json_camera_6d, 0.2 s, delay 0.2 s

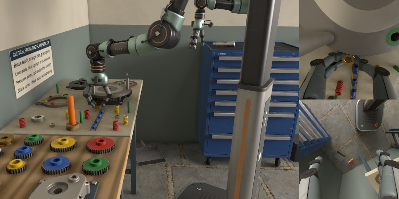R 281 -318 1637, -1 95 33, -54 27 -80, 126, tips 0 -75 146, 12 74 147, -12 74 147. L -228 19 1256, -3 95 32, 100 4 -2, 22, tips 0 20 144, 12 -19 146, -12 -20 146. Base. Camera 455, 1 -95 -32
{"right": {"position": [0.281, -0.318, 1.637], "rotation": [0.844, 0.182, -0.504, -0.536, 0.271, -0.799], "gripper": 0.126, "thumb": [0.000, -0.075, 0.146], "index": [0.012, 0.074, 0.147], "middle": [-0.012, 0.074, 0.147]}, "left": {"position": [-0.228, 0.019, 1.256], "rotation": [0.035, -0.321, 0.946, 0.999, 0.043, -0.022], "gripper": 0.022, "thumb": [0.000, 0.020, 0.144], "index": [0.012, -0.019, 0.146], "middle": [-0.012, -0.020, 0.146]}, "base": [0.000, 0.000, 0.000]}

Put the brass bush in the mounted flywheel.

{"right": {"position": [0.281, -0.318, 1.637], "rotation": [0.844, 0.182, -0.505, -0.536, 0.271, -0.800], "gripper": 0.126, "thumb": [0.000, -0.075, 0.146], "index": [0.012, 0.074, 0.147], "middle": [-0.012, 0.074, 0.147]}, "left": {"position": [-0.216, -0.018, 1.239], "rotation": [0.065, -0.320, 0.945, 0.997, 0.053, -0.051], "gripper": 0.007, "thumb": [0.000, 0.006, 0.139], "index": [0.012, -0.007, 0.142], "middle": [-0.012, -0.006, 0.142]}, "base": [0.000, 0.000, 0.000]}
